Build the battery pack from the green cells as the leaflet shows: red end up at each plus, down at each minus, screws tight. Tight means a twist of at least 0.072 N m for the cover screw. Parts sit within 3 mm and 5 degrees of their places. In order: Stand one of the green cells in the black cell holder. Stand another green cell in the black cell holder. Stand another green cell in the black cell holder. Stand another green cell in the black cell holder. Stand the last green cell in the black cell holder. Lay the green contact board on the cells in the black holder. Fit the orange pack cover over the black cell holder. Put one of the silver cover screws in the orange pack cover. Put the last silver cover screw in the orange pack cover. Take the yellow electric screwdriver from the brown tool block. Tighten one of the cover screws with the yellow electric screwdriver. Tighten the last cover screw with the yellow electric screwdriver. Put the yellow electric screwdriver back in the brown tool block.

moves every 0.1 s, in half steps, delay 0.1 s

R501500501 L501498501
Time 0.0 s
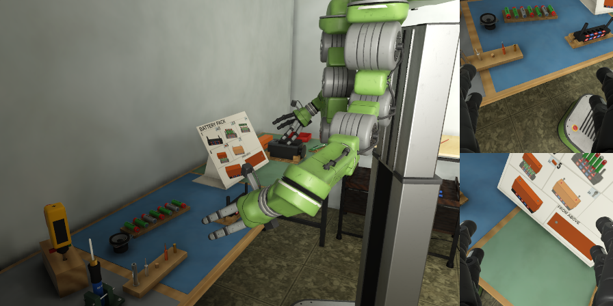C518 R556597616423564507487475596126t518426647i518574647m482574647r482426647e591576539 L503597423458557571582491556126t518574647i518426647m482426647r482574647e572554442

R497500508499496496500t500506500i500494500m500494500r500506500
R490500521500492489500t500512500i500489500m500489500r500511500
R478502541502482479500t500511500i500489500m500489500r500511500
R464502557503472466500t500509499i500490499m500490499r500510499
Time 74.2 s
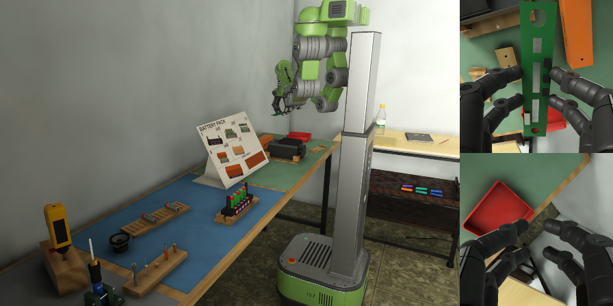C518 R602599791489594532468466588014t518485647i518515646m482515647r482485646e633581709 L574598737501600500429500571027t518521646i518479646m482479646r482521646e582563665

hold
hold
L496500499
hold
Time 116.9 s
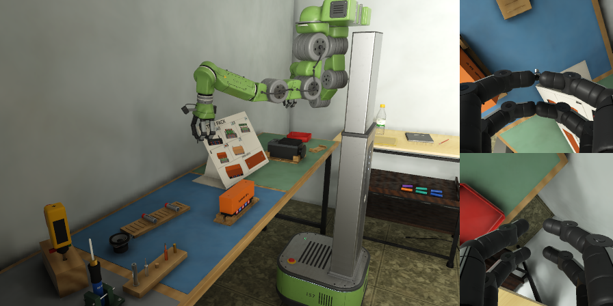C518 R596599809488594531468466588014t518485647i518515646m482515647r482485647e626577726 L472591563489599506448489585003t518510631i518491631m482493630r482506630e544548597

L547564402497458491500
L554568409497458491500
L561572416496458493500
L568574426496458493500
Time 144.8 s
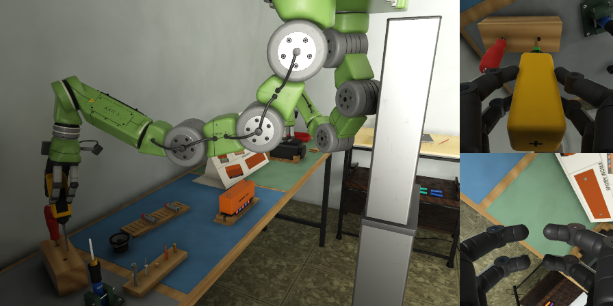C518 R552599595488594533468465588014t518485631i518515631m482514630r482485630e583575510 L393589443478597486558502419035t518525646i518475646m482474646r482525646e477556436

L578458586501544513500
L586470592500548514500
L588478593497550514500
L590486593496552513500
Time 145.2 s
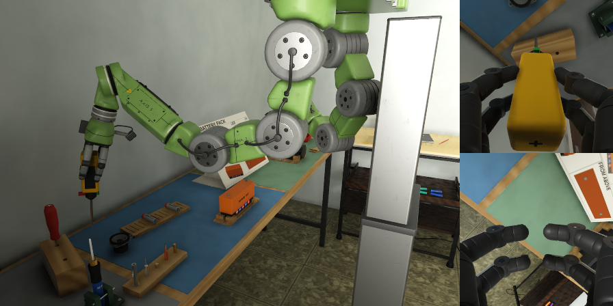C518 R552599595488594533468465588014t518485631i518515631m482514630r482485630e583575510 L406582458467594494534506406035t518525646i518475646m482474646r482525646e490561439

L590492593496552510500
L592500589496552507500
L593504588494552506500
L596506585491552503500
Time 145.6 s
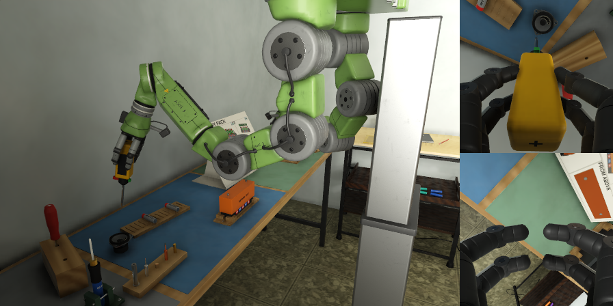C518 R552599596488594533468465588014t518485631i518515631m482514630r482485630e583575510 L426580479459591506494503400035t518525646i518475646m482474646r482525646e504567442

L599508582490552501500
L601510578490552498500
L603510575492550497500
L605508571492550494500
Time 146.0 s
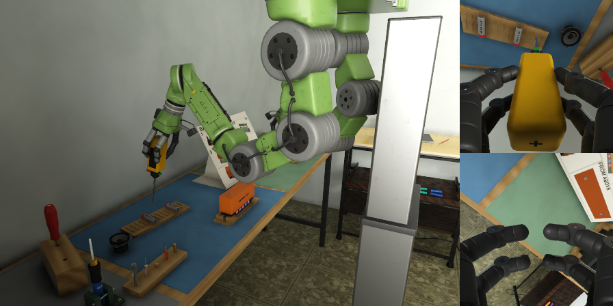C518 R552600596488594532468465588014t518485631i518515631m482514630r482485630e583575510 L446582496461591514459496409035t518525646i518475646m482474646r482525646e514570443

L609506567492548491500
L611504563490548490500
L615500558492548489500
Re500502500 L615496553492546486500e525464500
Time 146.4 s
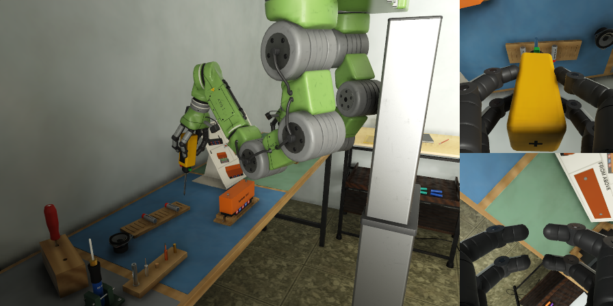C518 R552600596488594532468465588014t518485631i518515631m482514630r482485630e583575510 L468583510471594519431493428035t518525646i518475646m482474646r482525646e520569445

L615492547495544486500
L605492540495538486500
L591496531496532487500
L563498519497522491500
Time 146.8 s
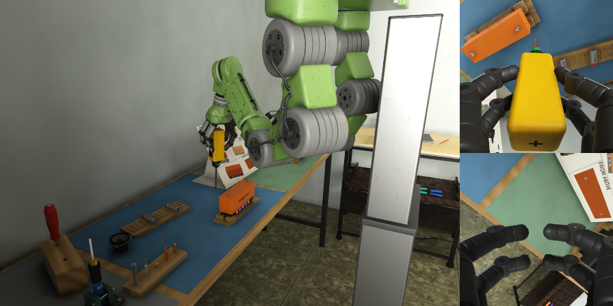C518 R552600596488594532468465588014t518485631i518515631m482514630r482485630e583575510 L490582519485597521413497450035t518525646i518475646m482474646r482525646e525563446

L537504509500514494500
L516504502500506497500
hold
hold
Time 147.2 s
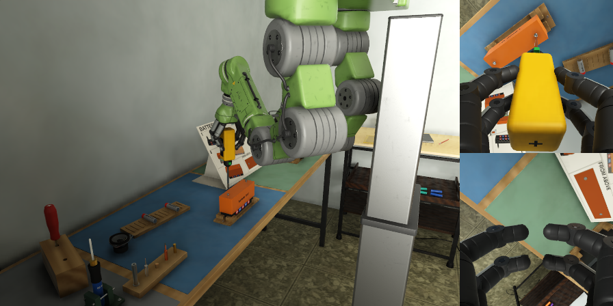C518 R552600596488594532468465588014t518485631i518515631m482514630r482485630e583575510 L497583522490597521410499457035t518525646i518475646m482474646r482525646e526561446

hold
hold
L501498496
L501500496
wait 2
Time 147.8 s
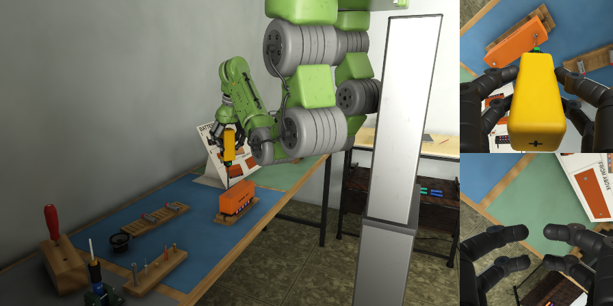C518 R552600596488594532468465588014t518485631i518515631m482514630r482485630e583575510 L497583522490597521410500457035t518525646i518475646m482474646r482525646e526562446

hold
L500502497
L500506500
L499510501
L501508501501500499500
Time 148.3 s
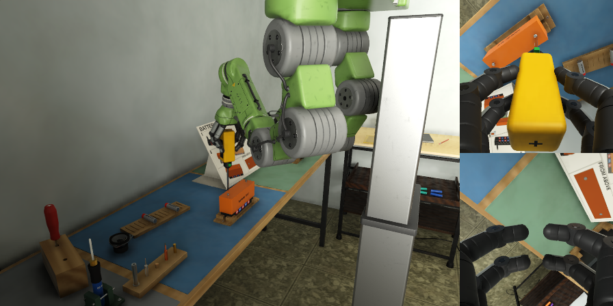C518 R552600596488594532468465588014t518485631i518515631m482514630r482485630e583575510 L496584522490597521410500457035t518525646i518475646m482474646r482525646e526562446

L501508499
L500506497
L500508497
L500506497
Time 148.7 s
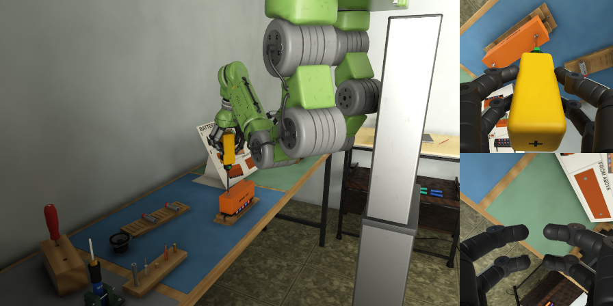C518 R552600596488594532468465588014t518485631i518515631m482514630r482485630e583575510 L496587522490597521410500457035t518525646i518475646m482474646r482525646e526564446

L501506499
L503508497
L503508497
L501510496
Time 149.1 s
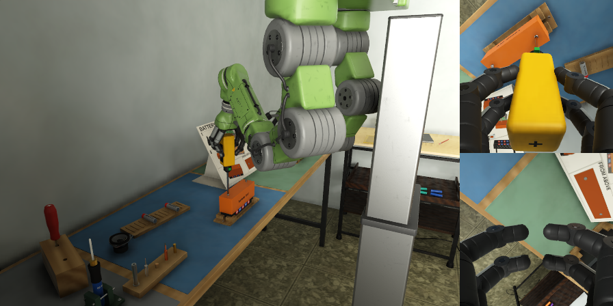C518 R552600596488594532468465588014t518485631i518515631m482514630r482485630e583575510 L496588523490597522410500457035t518525646i518475646m482474646r482525645e526565446

hold
hold
L500512497
hold
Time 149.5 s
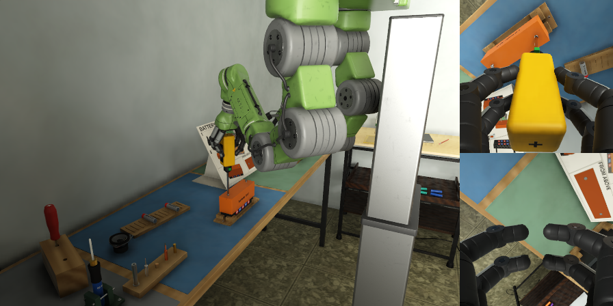C518 R552599595488594533468465588014t518485631i518515631m482514630r482485630e583575510 L496588522490597522410500457035t518525646i518475646m482474646r482525645e526565446

hold
hold
L501512496
hold
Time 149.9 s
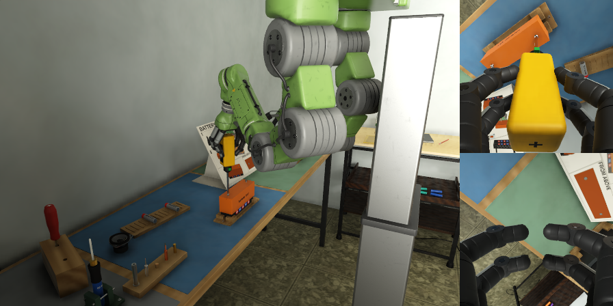C518 R552599596488594533468465588014t518485631i518515631m482514630r482485630e583575510 L496588522490597522410500457035t518525646i518475646m482474646r482525645e526565446

hold
L500512497
hold
L500514497
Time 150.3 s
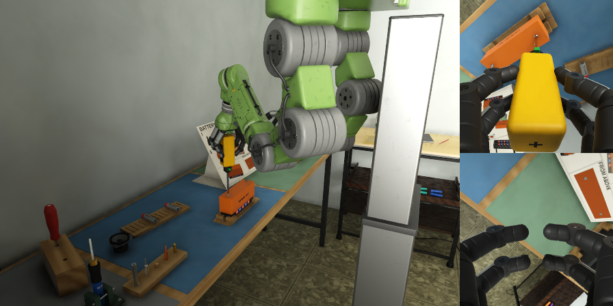C518 R552599595488594533468465588014t518485631i518515631m482514630r482485630e583575510 L496588522490597522410500457035t518525646i518475646m482474646r482525645e526565446

hold
Lt501465483i499549470m499549471r499454473
L503512497i499549470m499549471r499454473
Li499549471m499548472r499454473
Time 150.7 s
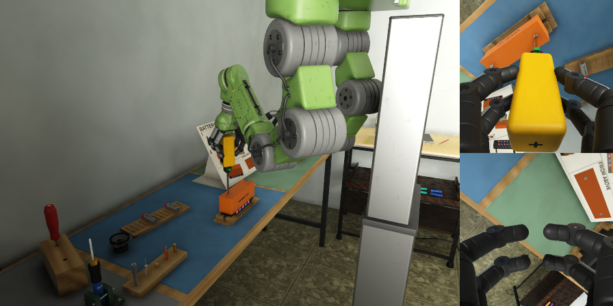C518 R552599595488594533468465588014t518485631i518515631m482514630r482485630e583575510 L496589522490597522410500457035t518525646i518475646m482474646r482525645e526565446

Lt500465484i499549471m499548472r499454473
hold
hold
Li499549470m499548472r499454473
